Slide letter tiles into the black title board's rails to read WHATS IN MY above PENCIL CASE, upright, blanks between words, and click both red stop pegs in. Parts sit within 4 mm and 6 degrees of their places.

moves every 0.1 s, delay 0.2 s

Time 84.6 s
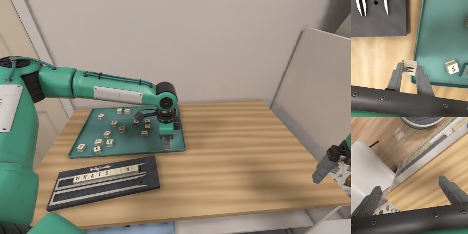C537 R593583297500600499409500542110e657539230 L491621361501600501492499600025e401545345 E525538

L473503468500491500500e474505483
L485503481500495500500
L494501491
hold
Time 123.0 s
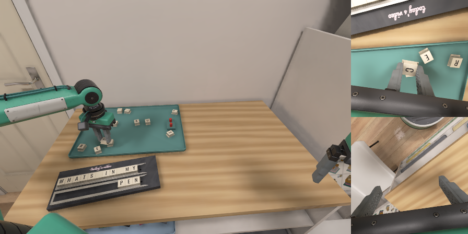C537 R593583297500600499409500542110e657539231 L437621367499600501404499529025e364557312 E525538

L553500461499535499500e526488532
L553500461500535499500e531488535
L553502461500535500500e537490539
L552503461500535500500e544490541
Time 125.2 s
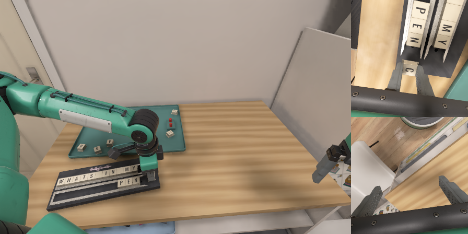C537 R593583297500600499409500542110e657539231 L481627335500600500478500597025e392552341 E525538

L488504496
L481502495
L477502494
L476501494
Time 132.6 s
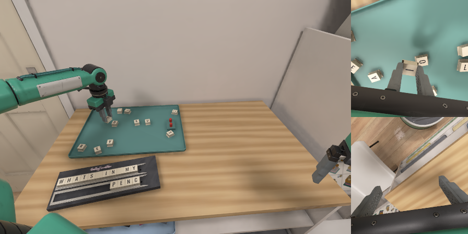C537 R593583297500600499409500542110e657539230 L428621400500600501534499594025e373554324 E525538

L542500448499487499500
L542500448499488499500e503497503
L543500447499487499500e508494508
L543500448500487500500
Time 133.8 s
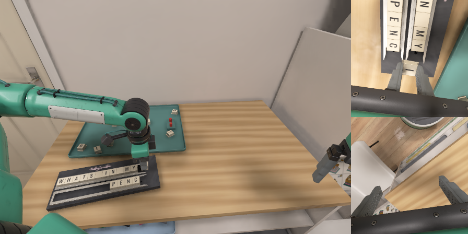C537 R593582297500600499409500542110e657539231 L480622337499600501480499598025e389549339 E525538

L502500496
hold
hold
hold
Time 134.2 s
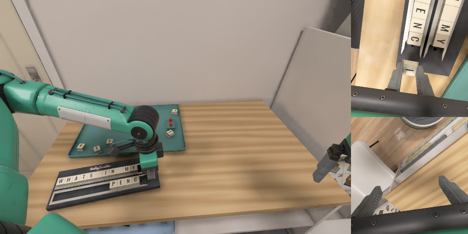C537 R593582297500600499409500542110e657539231 L482623335499600500477500597025e392549340 E525538

hold
L500500500
hold
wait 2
L499507499
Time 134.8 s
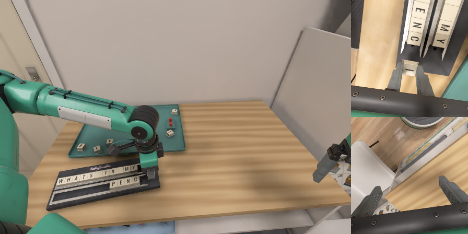C537 R593582297500600499409500542110e657539231 L482623335499600500477500597025e392549340 E525538

L499514498
L497516498
L495513498
L491508497
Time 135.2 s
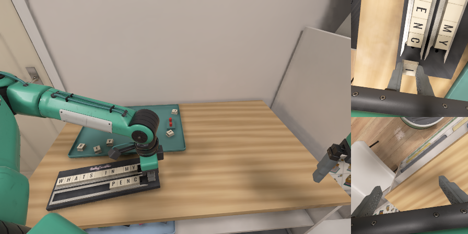C537 R593582297500600499409500542110e657539231 L481627335499600500477500597025e392551341 E525538

L487504496
L481502495
L477502494
L476501494
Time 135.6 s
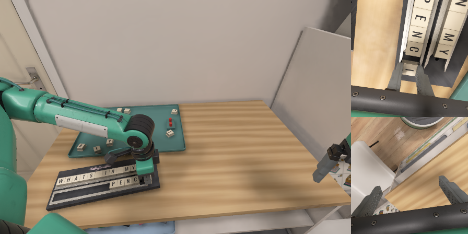C537 R593582297500600499409500542110e657539231 L477629334500600500477500597025e387553337 E525538

L479500495
L487500497
L495500498
hold
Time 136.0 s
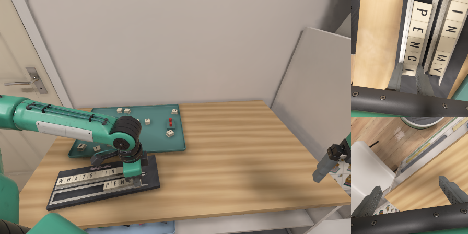C537 R593582297500600499409500542110e657539231 L469629332500600500477500597025e379555330 E525538

hold
L500500499500500500510
L500500499500500500507
hold
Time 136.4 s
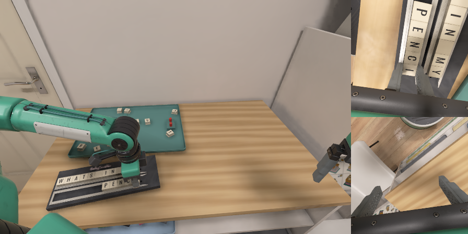C537 R593582297500600499409500542110e657539231 L469630332499600500477500597034e379555330 E525538

hold
L500498499
L500491499
L499484501e497492498
L497477510501497499500
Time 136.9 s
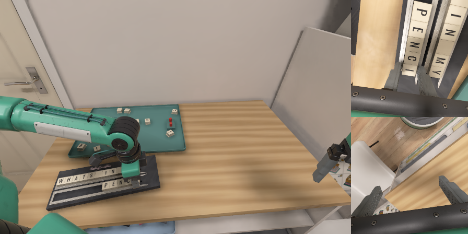C537 R593582297500600499409500542110e657539231 L469628332499600500477500597032e379554330 E525538

L493476522501493500500
L487484541500487500500
L483493557500481500500
L480498565500479500500
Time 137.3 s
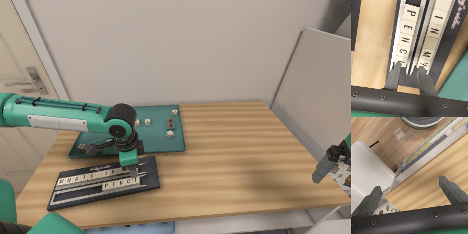C537 R593583297500600499409500542110e657539231 L466621341500600500468500595032e375553327 E525538

L480499566500479500500
L480499566501479500500e507496507
L480499566501479500500e511495511
L481499566501479500500e514496514
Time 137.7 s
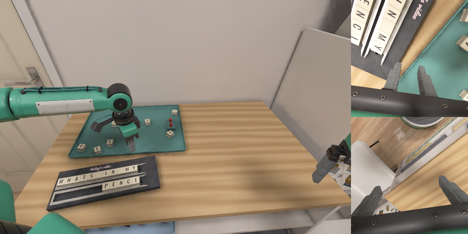C537 R593583297500600499409500542110e657539230 L458621368500600499441501581032e376553327 E525538

L480500566501479500500e518498517
L481499566501479501500e522498520
L481499566501479501500e526498522
L481500566501478500500e531496524
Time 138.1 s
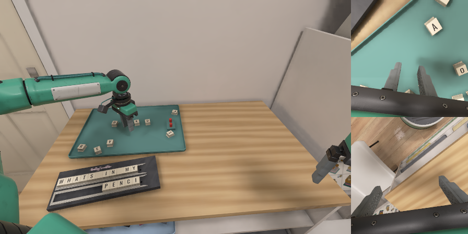C537 R593583297500600499409500542110e657539230 L449621396500600499420501560032e382552333 E525538

L480501566501478500500
L481501566501479501500
L482502563501480501500
L487503549502484501500
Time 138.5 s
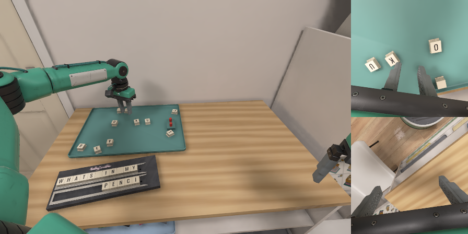C537 R593582297500600499409500542110e657539230 L440621423500600499405501532032e396551343 E525538

L491503533502489501500
L496501516
L499500504
L500500499501500500500
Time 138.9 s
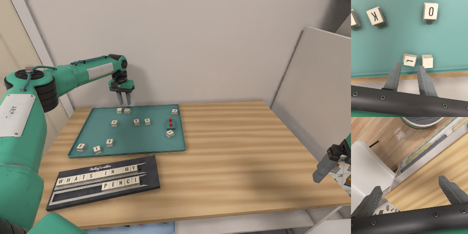C537 R593582296500600499409500542110e657539230 L436622439500600500401500516032e409554350 E525538

hold
L501500499
L501505498500501500500
L501512496500502500500
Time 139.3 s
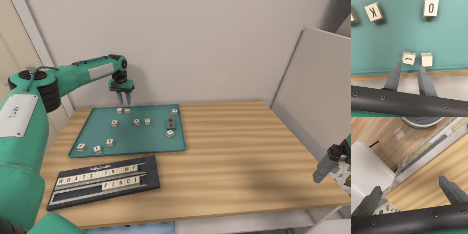C537 R593582297500600499409500542110e657539230 L436622439500600500401500515032e409554350 E525538

L500519496500502500500
L500521497e507507503
L500518498500501500500e506507503
L501512498
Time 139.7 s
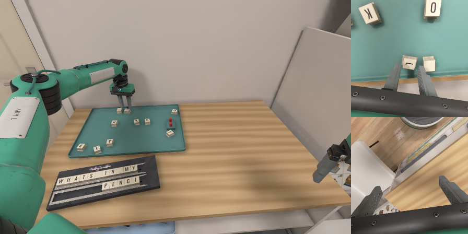C537 R593582297500600499409500542110e657539230 L436630438500600500402500518032e410557350 E525538

L500506498
hold
hold
hold
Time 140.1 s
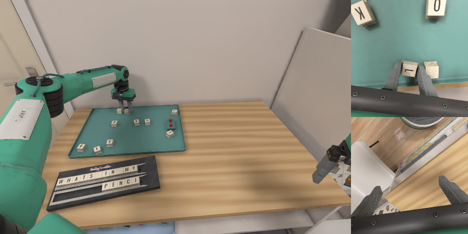C537 R593583297500600499409500542110e657539230 L436634438500600500402500518032e410559351 E525538

hold
hold
L501498498
L501497498
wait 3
L500499499500500500468
hold
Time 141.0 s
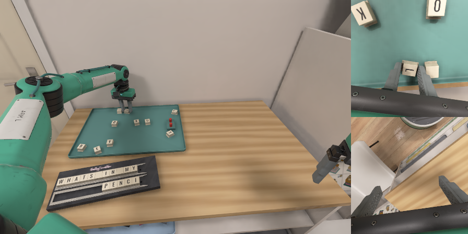C537 R593583297500600499409500542110e657539230 L436633438500600500402500518031e410559350 E525538

hold
hold
L500492498
L500481498
L502473493501502500500
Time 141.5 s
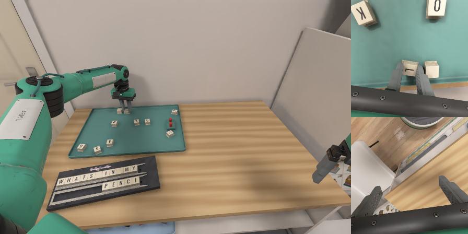C537 R593583297500600499409500542110e657539230 L436633438500600500402500518025e410559350 E525538

L507471483500505500500
L513476467500510501500e476485488
L521485450500515500500e468488483
L526494438500519500500e466493480
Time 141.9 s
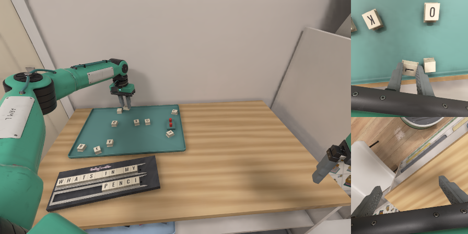C537 R593583297500600499409500542110e657539230 L438623434500600501403500523025e402553347 E525538

L528497434499520500500e471496481
L528499434499521500500e477500484
L528500435499521500500e482499486
L528500435499521500500
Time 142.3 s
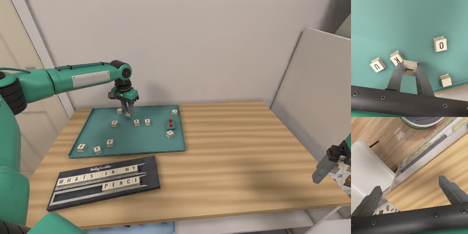C537 R593583297500600499409500542110e657539230 L449621409500600501412499548025e388551338 E525538

L529499434498520500500
L529499434499520500500
L528500434499521500500
L528501434499521500500e502499502
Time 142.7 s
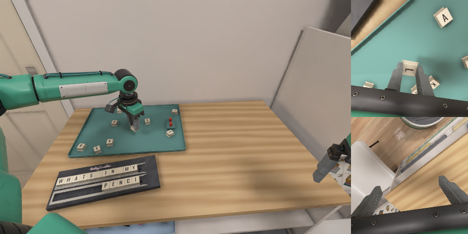C537 R593582297500600499409500542110e657539230 L461620383500600501430499572025e383550333 E525538

L528501434499521500500e508495506
L529502434499521500500
L529503435499521500500
L525504443499518500500
